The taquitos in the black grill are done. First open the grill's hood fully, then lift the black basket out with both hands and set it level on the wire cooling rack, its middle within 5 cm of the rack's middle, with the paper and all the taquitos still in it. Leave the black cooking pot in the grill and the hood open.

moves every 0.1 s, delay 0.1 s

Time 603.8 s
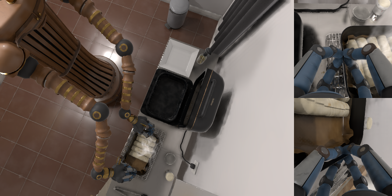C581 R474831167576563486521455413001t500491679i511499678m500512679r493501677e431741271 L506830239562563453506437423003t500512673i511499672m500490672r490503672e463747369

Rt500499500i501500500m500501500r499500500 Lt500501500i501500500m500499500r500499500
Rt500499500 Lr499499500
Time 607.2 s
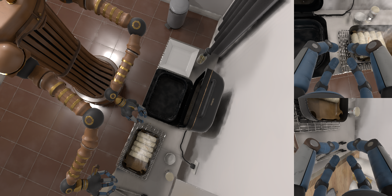C581 R443798159576563486521455413034t500473678i527500679m500527679r474500679e428724262 L489798265562563453506437423037t500528679i528500679m500472679r472500679e483728392

R500498502
hold
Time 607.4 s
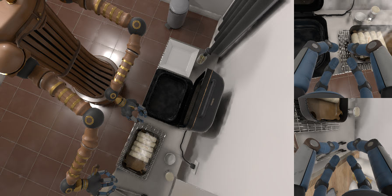C581 R443798160576563486521455413034t500473678i527500679m500527679r474500679e428723262 L489798265562563453506437423037t500528679i528500679m500472679r472500679e483728392

hold
hold
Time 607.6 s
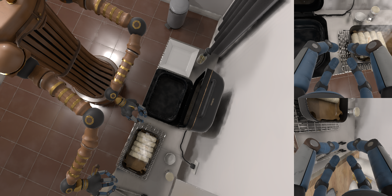C581 R443798160576563486521455413034t500473678i527500679m500527679r474500679e428723262 L489798265562563453506437423037t500528679i528500679m500472679r472500679e483728392

hold
hold
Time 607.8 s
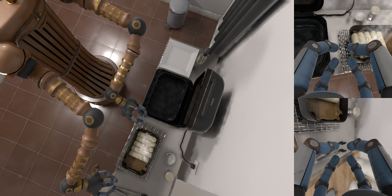C581 R443798160576563486521455413034t500473678i527500679m500527679r474500679e428723262 L489798265562563453506437423037t500528679i528500679m500472679r472500679e483728392

hold
hold
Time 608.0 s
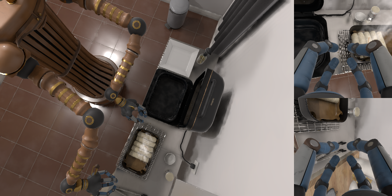C581 R443798160576563486521455413034t500473678i527500679m500527679r474500679e428723262 L489798265562563453506437423037t500528679i528500679m500472679r472500679e483728392

hold
hold
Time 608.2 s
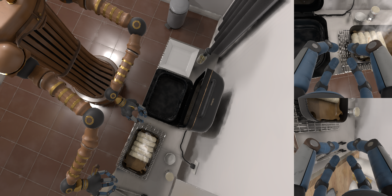C581 R443798160576563486521455413034t500473678i527500679m500527679r474500679e428723262 L489798265562563453506437423037t500528679i528500679m500472679r472500679e483728392

done
